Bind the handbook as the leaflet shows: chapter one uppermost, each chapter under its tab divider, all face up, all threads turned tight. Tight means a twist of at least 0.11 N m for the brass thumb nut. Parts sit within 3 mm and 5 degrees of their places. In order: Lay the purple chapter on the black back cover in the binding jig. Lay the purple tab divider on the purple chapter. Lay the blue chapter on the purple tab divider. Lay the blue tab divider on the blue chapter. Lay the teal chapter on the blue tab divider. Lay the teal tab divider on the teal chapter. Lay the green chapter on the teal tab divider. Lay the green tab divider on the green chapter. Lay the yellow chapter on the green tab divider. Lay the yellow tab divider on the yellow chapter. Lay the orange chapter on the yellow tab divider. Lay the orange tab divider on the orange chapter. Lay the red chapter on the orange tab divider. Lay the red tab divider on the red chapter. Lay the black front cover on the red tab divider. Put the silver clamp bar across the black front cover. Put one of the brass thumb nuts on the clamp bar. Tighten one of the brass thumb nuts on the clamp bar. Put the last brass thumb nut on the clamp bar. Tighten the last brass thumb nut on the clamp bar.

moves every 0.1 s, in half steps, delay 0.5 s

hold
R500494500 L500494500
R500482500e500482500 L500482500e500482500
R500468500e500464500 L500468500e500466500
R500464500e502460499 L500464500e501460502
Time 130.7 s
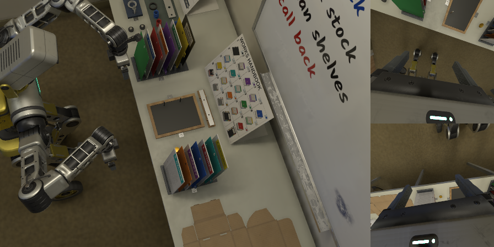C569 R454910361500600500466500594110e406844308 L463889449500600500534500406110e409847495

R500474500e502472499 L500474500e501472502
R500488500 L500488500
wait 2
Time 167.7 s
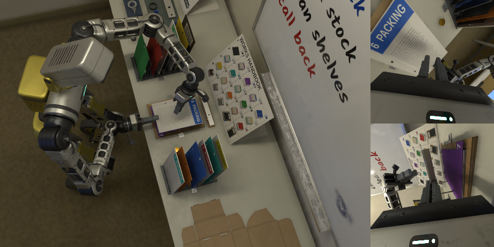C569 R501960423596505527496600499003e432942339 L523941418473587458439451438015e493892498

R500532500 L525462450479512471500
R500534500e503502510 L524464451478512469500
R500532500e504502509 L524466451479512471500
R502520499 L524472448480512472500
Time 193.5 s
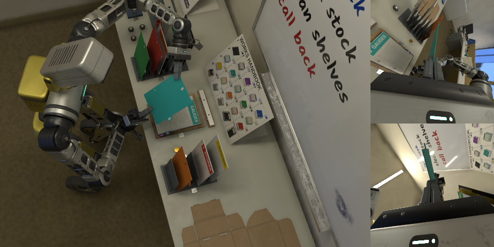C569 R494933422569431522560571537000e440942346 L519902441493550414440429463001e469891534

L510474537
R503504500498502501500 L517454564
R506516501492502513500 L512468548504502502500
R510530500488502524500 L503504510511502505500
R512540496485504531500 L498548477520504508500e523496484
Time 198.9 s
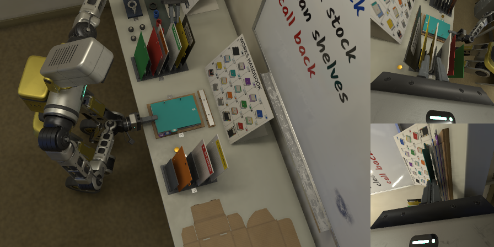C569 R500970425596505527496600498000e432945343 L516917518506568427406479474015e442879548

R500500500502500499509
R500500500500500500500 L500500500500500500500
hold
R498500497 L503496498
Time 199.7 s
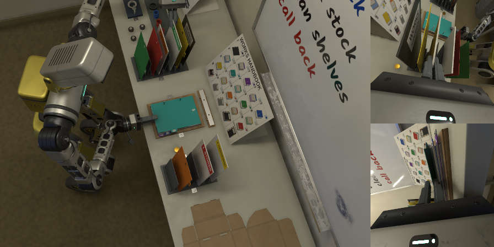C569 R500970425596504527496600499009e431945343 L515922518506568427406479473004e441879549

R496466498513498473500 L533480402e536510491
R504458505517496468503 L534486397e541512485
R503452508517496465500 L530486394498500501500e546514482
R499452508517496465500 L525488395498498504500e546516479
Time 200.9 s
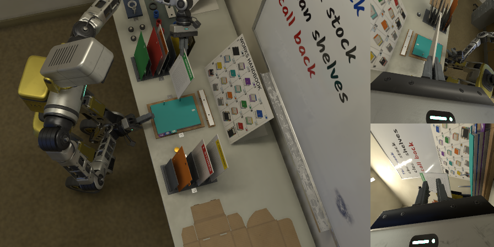C569 R494951421583452527543587524020e434944344 L525908468501567426411468469004e461885540

R485484496508498484500 L477482445496492522500e523496481
L491492477497496510500e508494494
Le502500499
R502500499 L500500500498500501500
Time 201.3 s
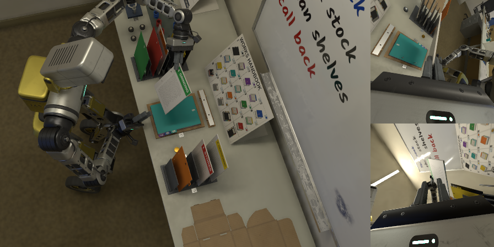C569 R488944420568430522562570536024e436944348 L518902448491563423426445463004e469886535

hold
hold
R515484504500500500495
R527466507500500500490
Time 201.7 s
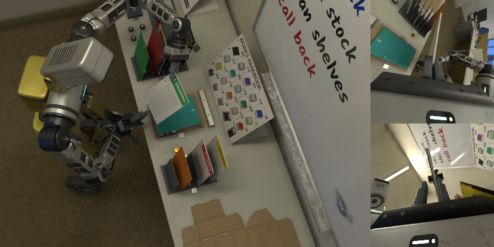C569 R486942419562424520566564539024e436945350 L515900441488561422433437461004e472885533

R534458510
R533462508
R521476505
R507492503
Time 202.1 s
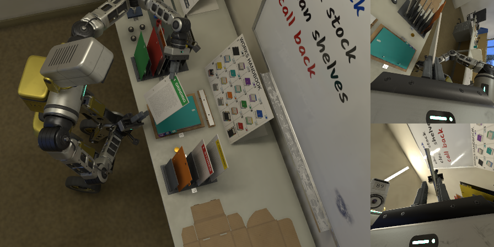C569 R488941419562424520566564539022e437944350 L515900441488561422433436461004e472885532

hold
R500500500500500500486
hold
hold
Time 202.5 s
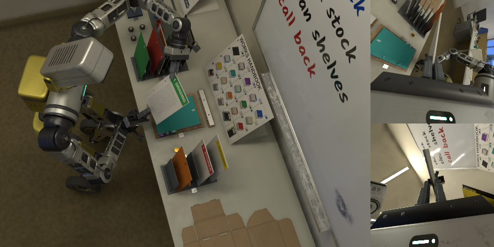C569 R494933421562424520566564539014e441942349 L515900441488561422433436461004e472885532

hold
L500500500500500500511
hold
hold
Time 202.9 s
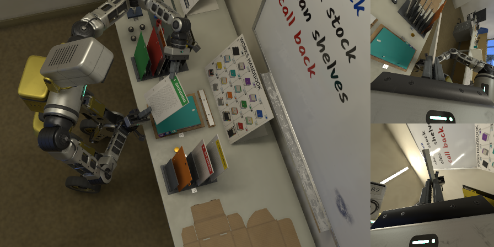C569 R494933421562424520566564539003e441942349 L515900441487561421434436461004e472885532

hold
L502494506
L511468532
R502502499498500501500 L519446558
R504514499494502512500 L515462544504500502500
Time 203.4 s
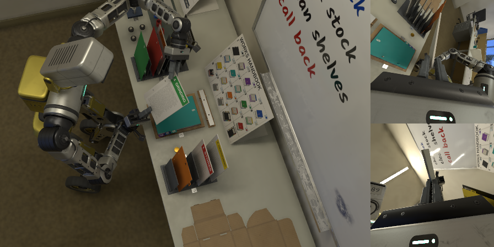C569 R494933421562424520566565539003e441942349 L515900441487560421434436461015e472885532

R510526500488504524500e493500480 L507500513510500503500
R512534499485504531500 L503544480515502507500
R512536499483504532500 L504578465521502509500e528506474
R512538499483504532500 L504598455525502511500
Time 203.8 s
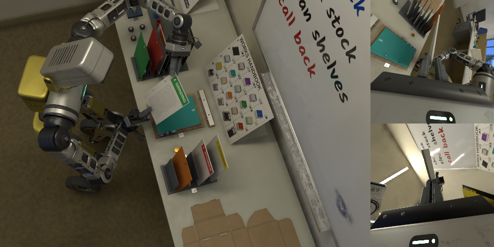C569 R494933421563425520566565538003e441942348 L517894447487560421434436461015e471884533

R512538499482504533500 L506600454525500511500
R510538497483504535500 L504602455525500511500
R510540497485504533500 L504604455527502510500
R509540499483504532500 L504604455527502510500
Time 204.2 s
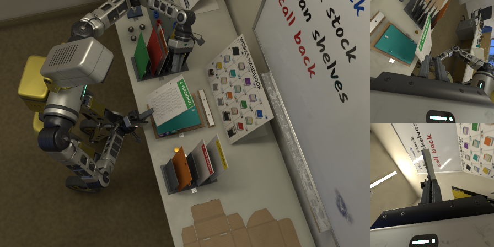C569 R496940421578442525551581529003e438942343 L518901445484568428436437455015e475884530

R509538499483504532500e489492488 L504602455525500511500
R508540497483504535500e492492489 L504602455527500513500
R506538495483504532500 L505594456525502511500
R506532495487502527500 L502564472516500505500
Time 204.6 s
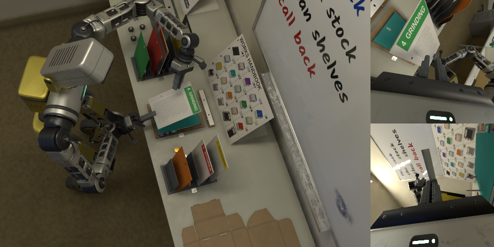C569 R499949421590467528529594516003e434943339 L519923435477579443441442444015e483888520

R506522498491502519500 L502526489508500501500
R501510502494502509500
R500502500
L500500500
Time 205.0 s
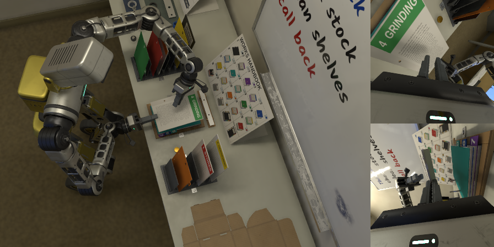C569 R500957420596494528505600503003e432942337 L520945426468586459445448434015e491894503

hold
R500500503 L498496504498500497500
R496500515 L486478525490508490500
R492500526500498500500 L472458550481516481500
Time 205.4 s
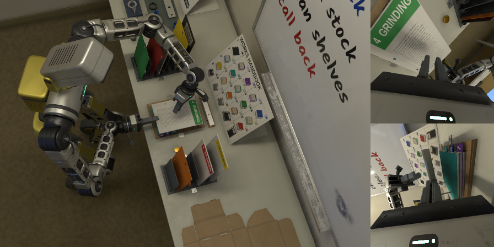C569 R501960420596505527496600498003e432942337 L521948424468587462445450432015e492895500

R493506525 L466448562478520476500
R495514514 L464448563480520475500
R497520507 L465448560480520475500e442480584
R498526501 L465448560478520476500e434476583
R500534500 L465448560478522476500
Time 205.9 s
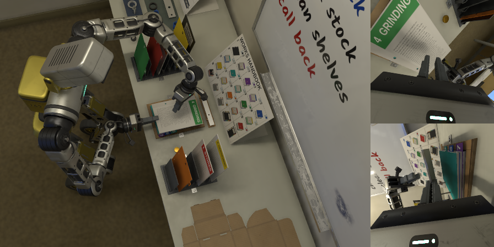C569 R501960422596504527496600499003e432943339 L519945428471587459440450437015e488894509

R500536500 L465448560478522476500
R500524500 L464448563478520476500
L464450563480518475500
L463458569482514479500
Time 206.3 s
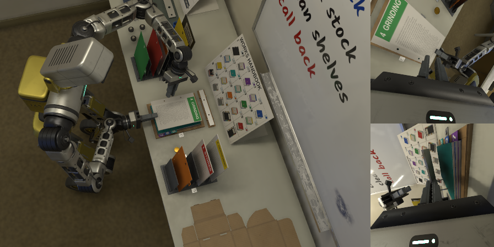C569 R500964425596505528495600498003e431944341 L511934441481584449423455455015e476889528

L464468573484510482500
L463480581487504485500
L463490589490500490500
L463500596493494493500
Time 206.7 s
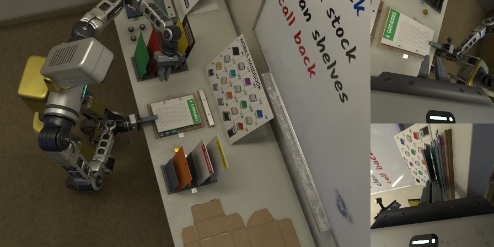C569 R500970425596505528496600498003e431945342 L504923455487578439410465474015e458885542

L462508601494490495500
L462512601495488494500e402462497
L463512599495490494500e415476492
L467514593496494495500
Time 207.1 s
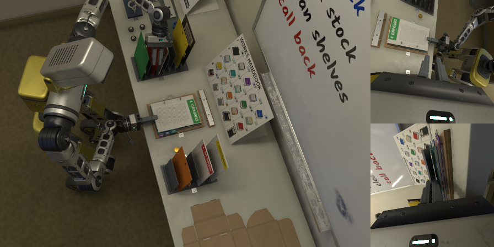C569 R500970424596505528495600498003e431945342 L495917471494572431405475482015e436876550

L469518584499496498500
L479516560500498500500
L487512534
L493506515
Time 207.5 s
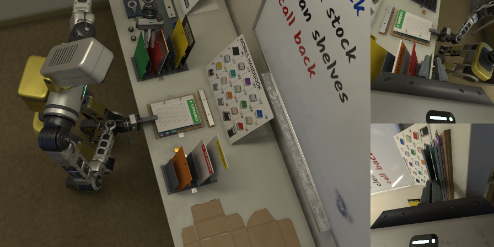C569 R500970424596505528495600498003e431944342 L487918492503569428405479476015e415868549

hold
hold
hold
L498522497
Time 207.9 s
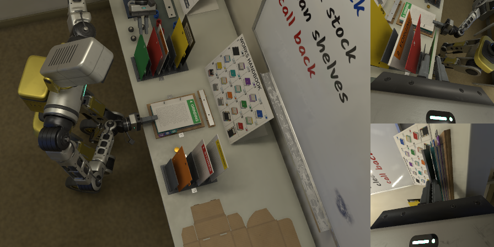C569 R500970424596505528495600498003e431944343 L482921508506568427406480473015e408867548

L494544495
L491552494
L491548494
L494530495
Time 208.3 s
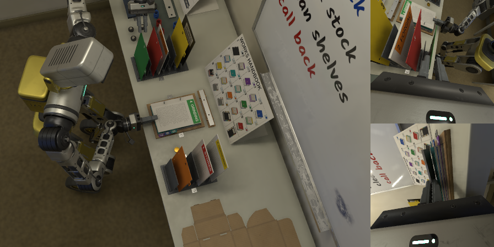C569 R500970424596505528495600498003e431944343 L481922509506568427406480474015e408867548

hold
hold
R500500500500500497510 L498500501500500500485
R500500500500500497508
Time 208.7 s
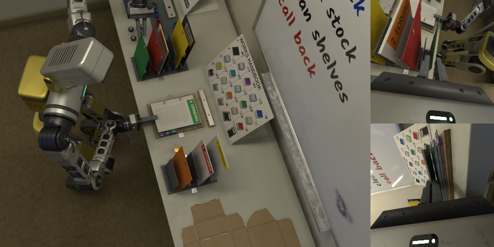C569 R500970424596505528495600498003e431944343 L480931508506568427406480474015e409867548

hold
hold
R498500497 L503494498
R485498483 L512470489
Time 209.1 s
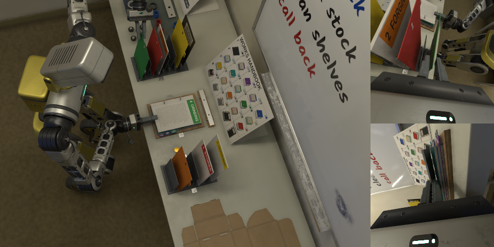C569 R500970424596504528496600498007e431944343 L479933507506568427406480474001e410867548

R474496472 L520442476
R476488473504498492500 L528434450
R485476486510498483503 L533442427
R497464500514498475500e510498500 L537450414
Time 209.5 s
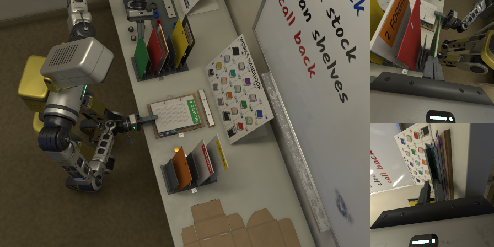C569 R500970424596504528497600499011e431944343 L479932507506568427406479474001e410867548

R503456508517496468500e520500510 L537452409
R504454509517496465500e519500516 L538452406
R499456506517496465504e516500518 L538454406498498501500
R494456505517496465500e516502518 L539458410497496507500
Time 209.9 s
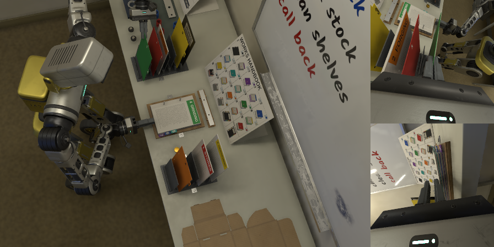C569 R495967419596497529502600502014e428943338 L485920497506568427406480474001e412868549

R490458503517496465500e514502519 L539464415497494512500
R486458501517496465500e514502522 L541472421495492521500
R483460497517496465504e514502522 L545480426496490528500
R478466494518496467500e512502523 L547484429496488532500
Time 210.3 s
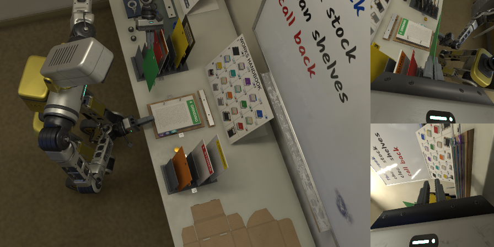C569 R496957421591471529526596514018e432943341 L493910478505568427406479473001e426872550

R474468492518496467500e511502522 L547484429496486535500
R473470493517498468500 L546486430494486536500
R477476492514498472500 L543488434495486534500
R486486495510498483500 L536488447494488526500
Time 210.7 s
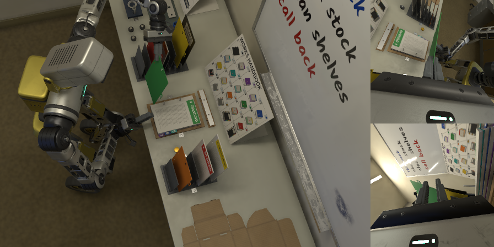C569 R493948421579445527548583527022e435944345 L502904460499567426412465469001e448880547

R496496498503500493500 L524492465496492518500
L511496485499496508500
L504498495
R500498500
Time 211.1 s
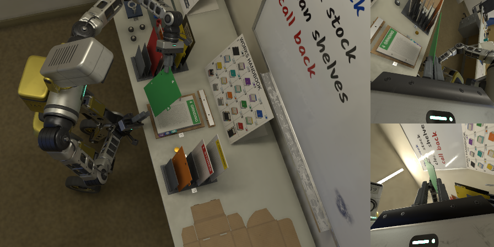C569 R487942419564426520564566538022e437944349 L512901445490563423427443463001e467885536

hold
R500500500
R503498500500500500497
R514484505
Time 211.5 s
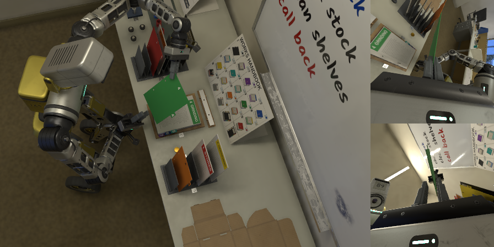C569 R487942419562424520566564539022e437944350 L515900441487561422434436461001e472886532

R526468508500500500493
R533460511
R531462509
R522476506
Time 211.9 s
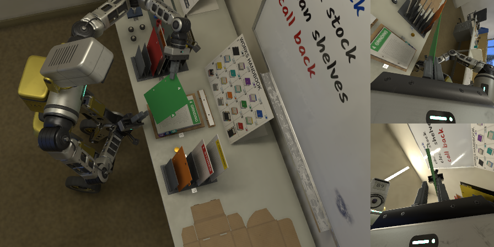C569 R487942419562424520566564538021e437944350 L515900441488561422433436461001e472886532

R507492503
hold
R500500500500500500486
hold
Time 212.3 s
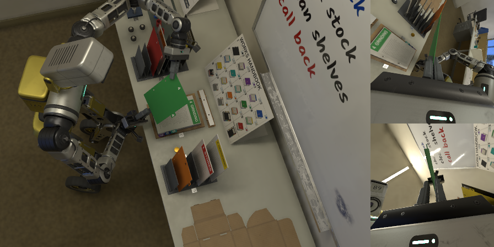C569 R493934421562424519567564539014e441942349 L515900441488561422433436461001e472886532

hold
hold
L500500500500500500514
hold
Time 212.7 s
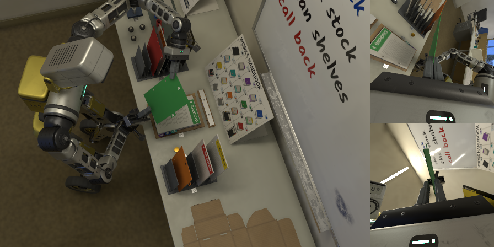C569 R494933422562424520566564538001e441942349 L515900441487561422433436461001e472886532

hold
hold
L502496506
L511470532
R500502500500500503500 L519446558
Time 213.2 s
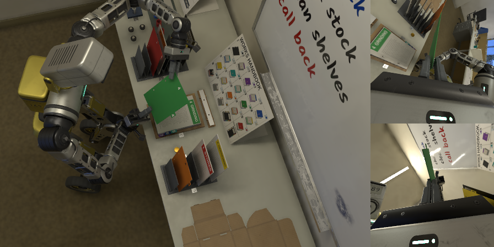C569 R494933422562424520566564538000e441942349 L515900441487561422433436461015e472886532

R504514499494500512500 L515462544504500502500
R509528499488502524500 L507500513508500504500
R513536498483504532500 L503546480515502507500e520498483
R512538499483504535500 L504578465521502509500
R512540499483504535500 L505596456525502511500
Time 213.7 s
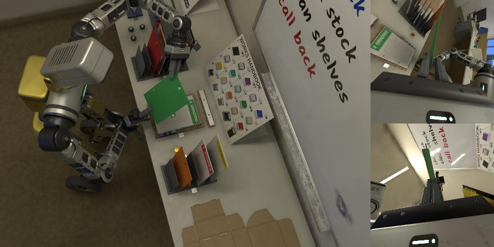C569 R494933421562424520566564538000e441942349 L517895445488561422433436461015e471884533

R512540496482504533500 L506602454525500511500
R512540496482504533500 L504604455525500511500
R510540497483504535500 L504602455525500511500
R509540499483504535500e489498485 L504602455527502510500e541518438
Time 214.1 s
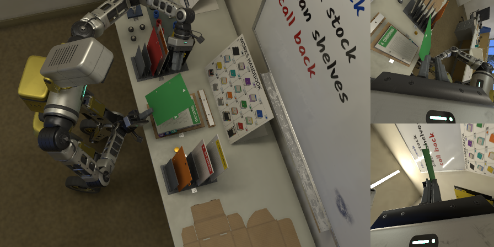C569 R496939421575439525554579531000e437942344 L518899446484566427435437457015e475884530

R509540499483504535500e493498487 L504602455527502510500e539516432
R509542496482504533500 L504602455527500510500e538518426
R508540494483504532500 L504594458525500511500
R506532495487504527500 L504562472517500507500
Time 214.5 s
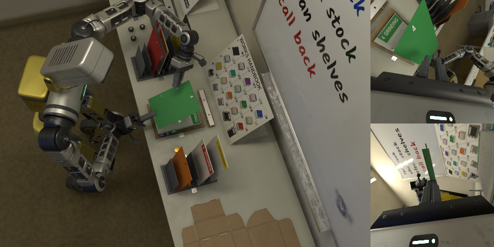C569 R498948421589463529533593518000e433942339 L519920437478577441441441446015e483889519

R504522499490502520500 L502528489
R502512499
R500504500 L500500500
R500500500500500500500 L502500499500500500500
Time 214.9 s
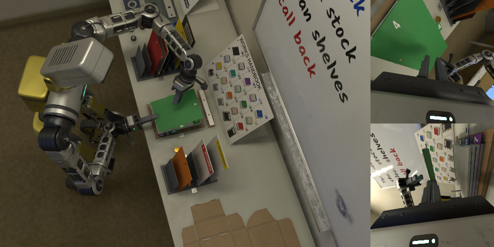C569 R500957420595491529508600505000e432942337 L520942427470585457445448435015e491893504

hold
hold
R495500514 L529466479489504488500
R492502526 L558434458480506475500
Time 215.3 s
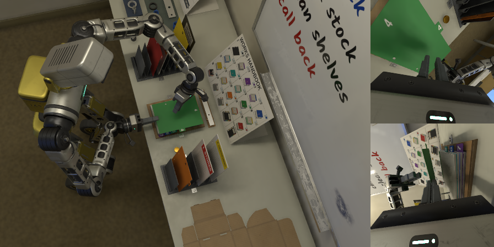C569 R501961420596504527496600499000e431942336 L520948425468587462446450432015e492894501

R492508526 L571420448476508470500
R493514515 L568424451476508470500
R497518507 L565428450474508472500
R500524503 L560436454474506472500
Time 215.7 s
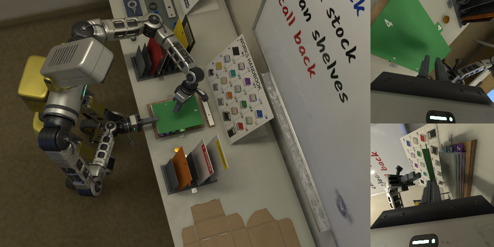C569 R501961420596504527496600499000e431942337 L521948424468587461445450433015e493894500

R500530500 L555448460476506470500
R500532500 L550456464476506470500e503494488
R500520500 L547462466476508470500e502496489
L546462464475508469500
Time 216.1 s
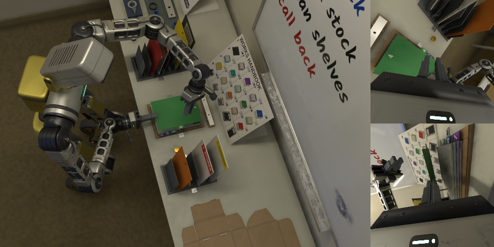C569 R499963424596504527496600499000e431944341 L536931414484584447431453445015e495889494

L546462464473506470500
L544464465474506472500
L541472461478506474500
L536478454481506477500
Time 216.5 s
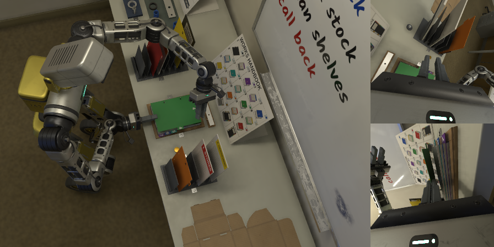C569 R500969425596504528496600499000e430945343 L547920405498575434419460457015e496888490

L525490452485504483500
L517500458490502490500
L510502476495500494500
hold
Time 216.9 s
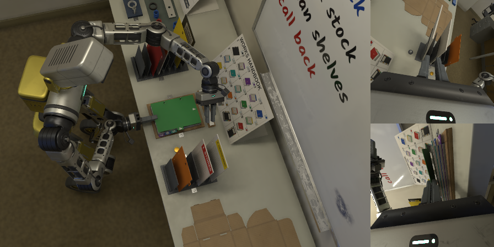C569 R500969425596504527496600499000e430945343 L557912397508561421409472469015e497890484

L500500500
hold
L500504497
L501516484
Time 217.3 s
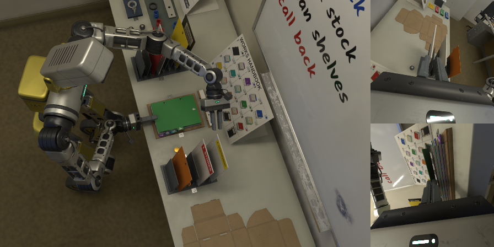C569 R500969425596504527496600499000e430945343 L562911388512552415406479474015e497891476

L502530469
L502538459
L502534462
L501522477
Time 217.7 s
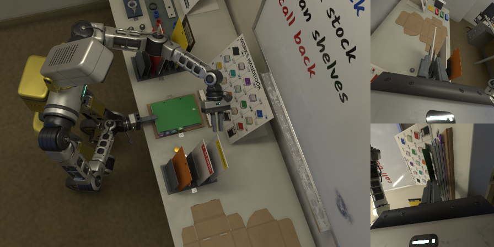C569 R500969425596504527496600499000e430945343 L562911388513552415406480473015e497892476

L501508492
hold
R500500500500500500510 L500498500500500500485
R500500500500500500509
